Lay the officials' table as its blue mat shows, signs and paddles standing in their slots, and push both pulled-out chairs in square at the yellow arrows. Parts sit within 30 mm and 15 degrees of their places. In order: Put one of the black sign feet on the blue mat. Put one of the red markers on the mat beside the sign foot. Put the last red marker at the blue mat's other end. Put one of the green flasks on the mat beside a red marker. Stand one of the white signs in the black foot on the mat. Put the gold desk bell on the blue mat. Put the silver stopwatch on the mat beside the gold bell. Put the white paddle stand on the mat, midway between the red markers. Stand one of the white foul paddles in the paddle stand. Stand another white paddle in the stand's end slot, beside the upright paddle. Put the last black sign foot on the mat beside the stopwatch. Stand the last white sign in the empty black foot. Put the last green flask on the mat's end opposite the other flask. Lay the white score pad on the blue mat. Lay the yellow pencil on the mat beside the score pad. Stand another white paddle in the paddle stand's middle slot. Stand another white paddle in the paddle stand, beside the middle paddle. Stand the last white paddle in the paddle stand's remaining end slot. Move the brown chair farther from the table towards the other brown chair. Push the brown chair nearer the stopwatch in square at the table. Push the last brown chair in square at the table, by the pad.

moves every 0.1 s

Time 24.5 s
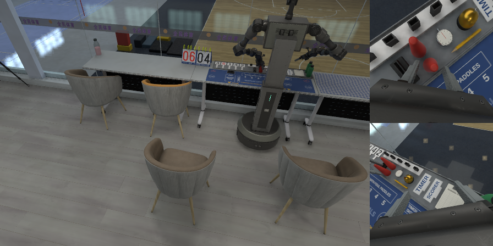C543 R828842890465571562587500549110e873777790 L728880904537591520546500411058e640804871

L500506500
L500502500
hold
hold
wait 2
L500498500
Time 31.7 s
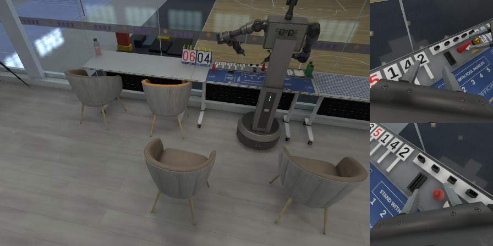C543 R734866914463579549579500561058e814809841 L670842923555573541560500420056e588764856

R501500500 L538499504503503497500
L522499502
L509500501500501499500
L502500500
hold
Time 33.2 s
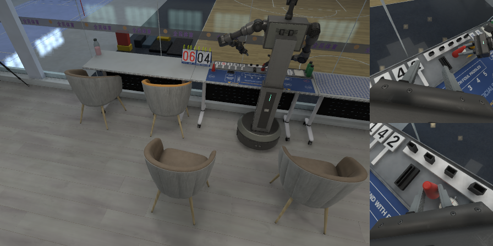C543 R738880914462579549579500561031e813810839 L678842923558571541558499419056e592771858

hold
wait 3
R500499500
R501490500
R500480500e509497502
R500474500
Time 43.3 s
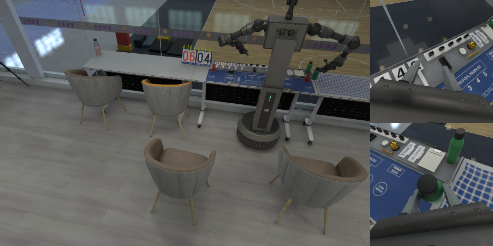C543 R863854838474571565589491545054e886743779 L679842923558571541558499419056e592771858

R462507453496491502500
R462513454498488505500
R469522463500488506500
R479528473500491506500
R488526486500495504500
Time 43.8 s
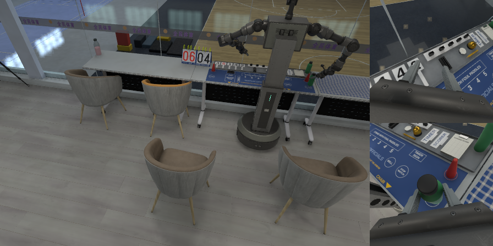C543 R848861820461571558581498558054e882749774 L679842923558571541558499419056e592771858

R495519494500498501523
R499510500
R500504500
hold
hold
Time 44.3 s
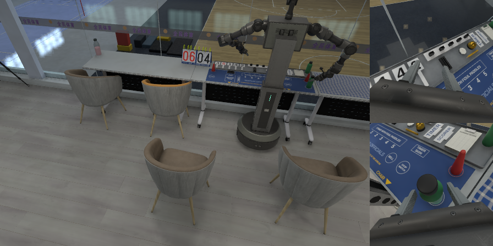C543 R846868818457570557580499561077e880754772 L678842923558571541558499419056e592771858

hold
hold
hold
R497488504499501500500
R494477511497502499490
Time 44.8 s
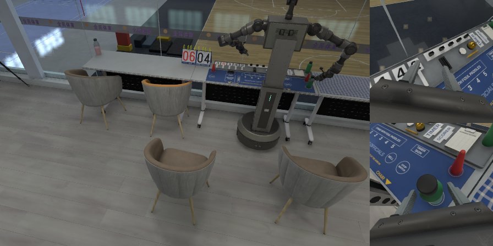C543 R846868818458571557580499560077e881753772 L679842923558571541558499419056e592771858

R489474526494506496500
R483481541491510494500
R479491552489513494500
R480501555488514494500
R484509557488514494500
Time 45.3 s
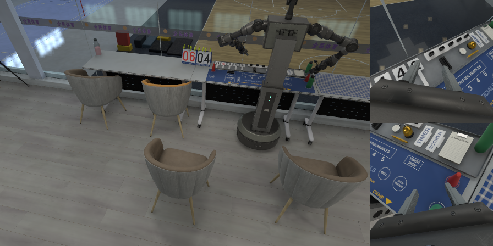C543 R838860837473582551589501546067e883751778 L678842923558571541558499419056e592771858

R489513557489515494500
R491516558489515494500
R491517557488516495500e482552538
R490518557488516496500
R489520556488516496500
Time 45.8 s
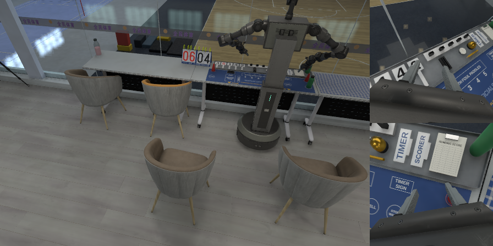C543 R833867865492592539598499521067e875775792 L679842923557571541558500419056e592771858

R487520554488516497500
R485518554488516498500
R484515554487515500500
R484511555485515501500
R485506556484514502500
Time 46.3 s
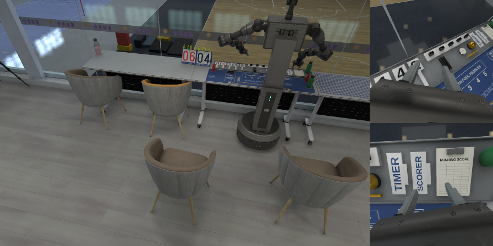C543 R826876892502598520600499496067e857794825 L679842923557571541558500419056e592771858

R487500554485512502500
R489497545487509502500
R493495534490507502500
R496497519494504502500
R499498508497502501500
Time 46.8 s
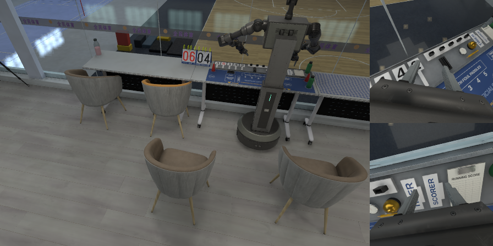C543 R822875912500600501598500481067e841791855 L678842924558571541558499419056e592771858

hold
hold
hold
hold
R500509500
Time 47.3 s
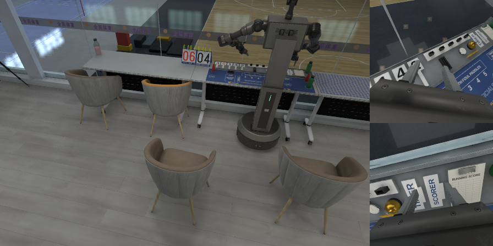C543 R822875913499600500598501480067e840791856 L678842923558571541558499419056e592771858

R500520500500501499500
R500532500
R500536501501502500500
R500533500501501500500
R500525500
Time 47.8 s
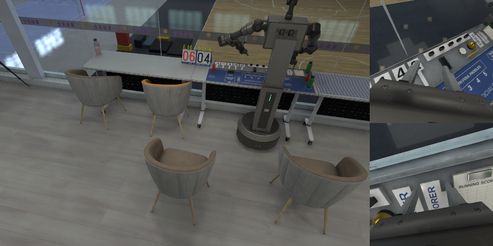C543 R822889913500600500598500479067e835793857 L678842923558571541558499419056e592771858

R500514500
hold
hold
hold
R500501500500500500468
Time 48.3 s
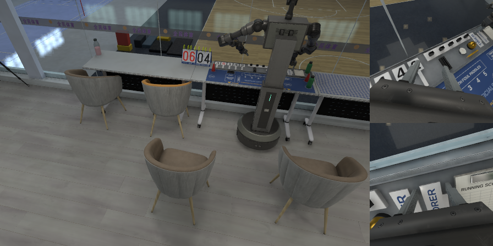C543 R822891913500600500598500479067e833793858 L678842923558571541558499419056e592771858

hold
hold
hold
hold
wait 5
R500500500
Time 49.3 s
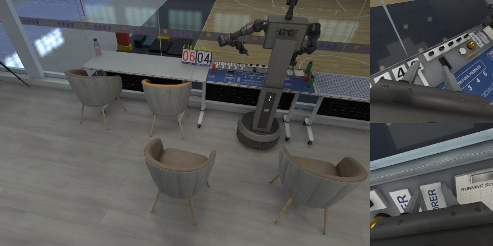C543 R822891913500600500598500479049e833793858 L678842923558571541558499419056e592771858

R500490500
R500480500
R501473500
R501475499
R500483500
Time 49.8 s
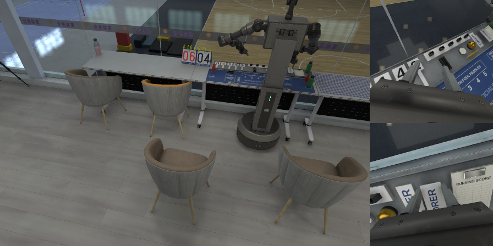C543 R822883913500600501598500478049e837793856 L679842923558571541558499419056e592771858

R500492500
hold
hold
hold
hold
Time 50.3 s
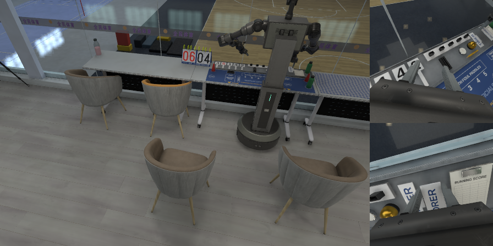C543 R822881913500600500598500478049e838792856 L678842923558571541558499419056e592771858

R489496503502502502500 L507507503497500498500
R477493506504505504500e499503496 L516515507493500495476
R463488510507508507500 L527523510488500491500
R455486512508510510500 L534525511484501489500
R448484514509512511500 L539522509483501489500
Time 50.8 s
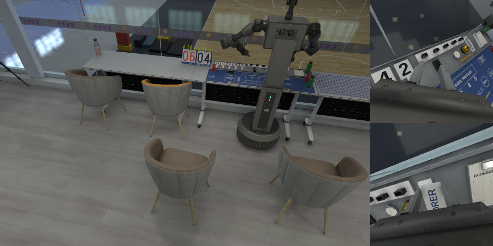C543 R807876917491599510594512468049e836795853 L689850927566569528556479420032e601780863

R446483514510512512500 L542516506482502489500
R447482514511512511500 L543512503482502489500
R448482514511512511500 L544508502482503488500
R447482514510512511500 L544504500483503489500
R448482515510511512500 L544499499483503489500
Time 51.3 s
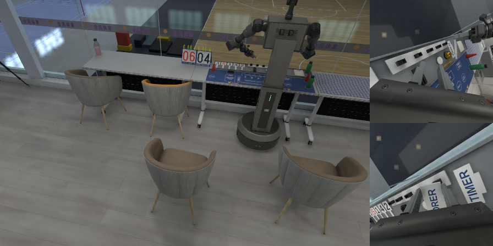C543 R781867924477593530581535454049e828802847 L711855928580560506546446429032e619791876

R448482514511511511500 L544495497482504490500
R449482514511512511500e480512488 L544492496483504490500
R448481514511512511500e479511489 L537491497486504492500
R451482514510511511500e479509492 L527493497489503494500
R459485511509509509500 L515495499
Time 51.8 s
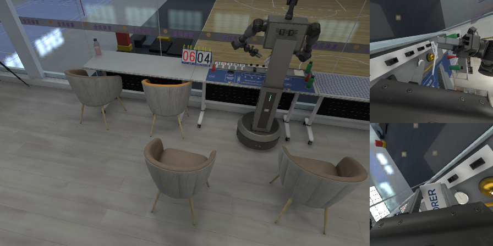C543 R756859932469581550563557447049e817808842 L728852927587548488533425443032e636794887

R470489508507507506500 L507498498497501498500
R482493504504504503500
R492497502502502502500
hold
R501500500
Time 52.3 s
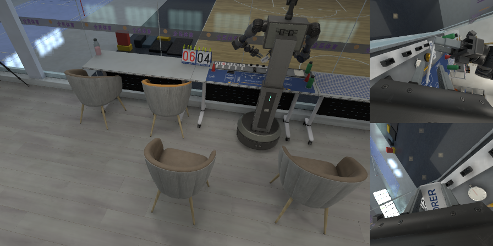C543 R750856933468576556557563447049e813809841 L729851927588546487532424444032e638794888

R500500499
hold
hold
L500500500
L501501500
L507503499
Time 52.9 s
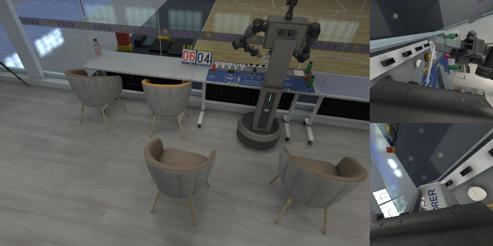C543 R750856933468577556558563447049e813809841 L729851927588546487532424444032e638794888

L513506498500500501500
L518509498
L519510498
L518510497
L515508497500500500468
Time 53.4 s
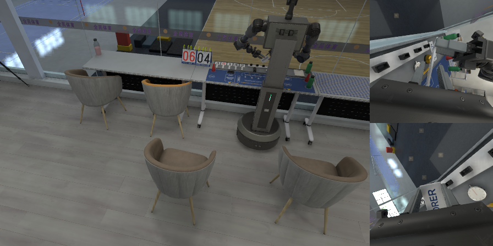C543 R750856933468577556558563447049e813809841 L737856926587547486532424444032e645796889

L509505498
L505502500
hold
L501500500
hold
hold
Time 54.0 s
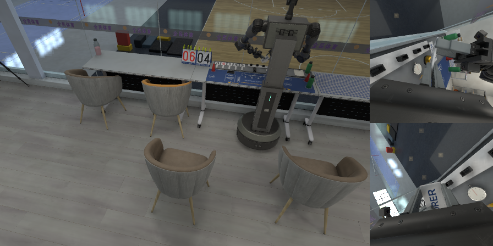C543 R750856933468577556558563447049e813809841 L740857925587547486532424444004e647796889

R500500500500500500523
hold
R500500500
hold
R502494496
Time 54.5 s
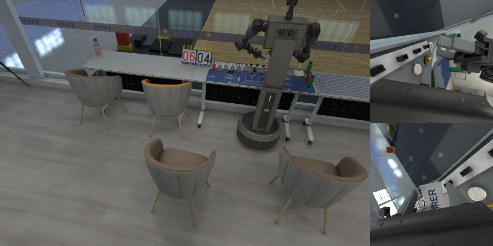C543 R750856933468577556558563447072e813809841 L740857925587547487532424444004e647796889

R507484488
R513476476500497498500
R518473463500493495500e522502480
R522476455501489491500e526500478
R525482451502486488500e528499479 L500500500
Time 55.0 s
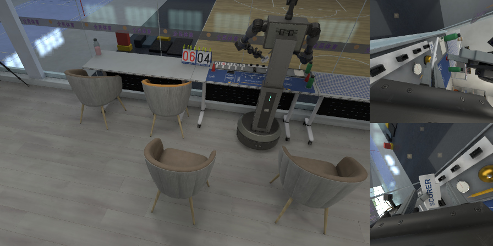C543 R756846920468578554565559453072e820810833 L740857925587547486532424444004e647796889

R527488453502484487500e528497481
R530493458503483486500e531493485
R533496465504483487500 L493500498501501501500
R536500469504483487500 L480502494503504504500
R539501473505483487500 L464504490506509507500
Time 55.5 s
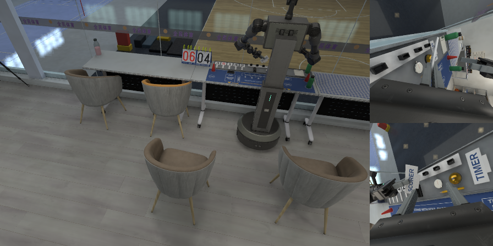C543 R771842901472581551586544477072e836807823 L737857924586549486533425442004e645796889

R539501475506483487500 L450506486509513509500
R540500478507483488500 L441506484510515510500
R541499481508483489500 L438507483511515510500
R543499483509484490500 L439506484512515509500
R544500485509484490500 L439506484512515509500
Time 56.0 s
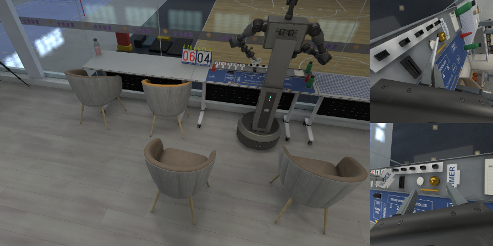C543 R789842891474581552596528504072e855798807 L712860918574564478529440425004e627788888

R546499489510484490500 L438506484512515509500
R547499493510483491500 L438507484513515509500
R550499498511483492500 L438507485513515508500
R553499504512484493500 L439506486513515507500
R551499508511486494500 L439506486514515507500
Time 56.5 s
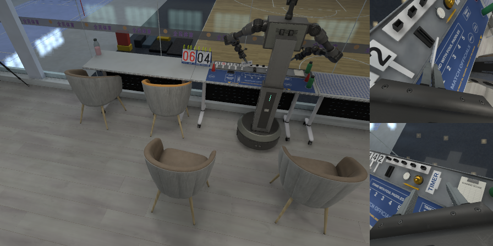C543 R812842887470576558593511535072e869783792 L682863911558578477515462409004e610778882

R543499508509488495500 L439506485514515506500
R529499506506492497500 L439506486514515506500e468472482
R515500503504496498500 L438506487514515505500
L438505487515515504500
L440505487515514504500
